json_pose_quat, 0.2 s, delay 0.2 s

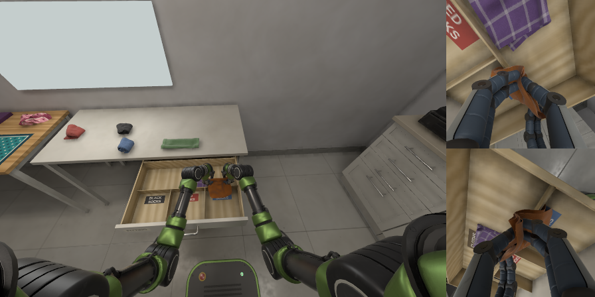R 587 -44 775, 11 17 -98, -83 -52 -19, 0, tips 0 -9 147, 12 8 148, -12 6 148. L 589 47 776, 11 -17 -98, 82 -54 19, 0, tips 0 7 147, 12 -10 147, -12 -8 148. Base. Head -3 49. Camera 112 -4 1606, 66 -3 -75, -5 -100 0
{"right": {"position": [0.587, -0.044, 0.775], "rotation": [0.102, -0.873, 0.477, -0.008], "gripper": 0.000, "thumb": [0.000, -0.009, 0.147], "index": [0.012, 0.008, 0.148], "middle": [-0.012, 0.006, 0.148]}, "left": {"position": [0.589, 0.047, 0.776], "rotation": [0.103, 0.877, 0.469, 0.010], "gripper": 0.000, "thumb": [0.000, 0.007, 0.147], "index": [0.012, -0.010, 0.147], "middle": [-0.012, -0.008, 0.148]}, "base": [0.000, 0.000, 0.000], "head": [-0.049, 0.849]}

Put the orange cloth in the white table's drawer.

{"right": {"position": [0.614, -0.044, 0.756], "rotation": [0.098, -0.870, 0.484, 0.001], "thumb": [0.000, 0.008, 0.139], "index": [0.012, -0.004, 0.142], "middle": [-0.012, -0.007, 0.142]}, "left": {"position": [0.615, 0.047, 0.756], "rotation": [0.096, 0.874, 0.477, -0.001], "thumb": [0.000, -0.009, 0.139], "index": [0.012, 0.001, 0.142], "middle": [-0.012, 0.005, 0.142]}, "head": [-0.051, 0.851]}
